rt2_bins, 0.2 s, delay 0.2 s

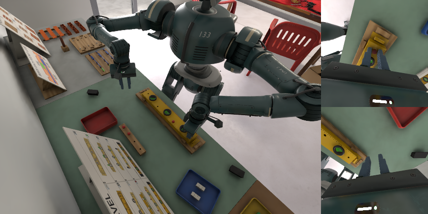R 357 -185 112, 0 1 -100, 71 -70 -1, 23. L 355 198 52, 0 0 -100, 100 1 0, 18. Base. Camera 763 296 707, -53 -35 -77, -60 80 5

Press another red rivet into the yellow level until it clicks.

0 139 139 126 128 128 128 201 128 128 137 128 128 128 213 128 128 128
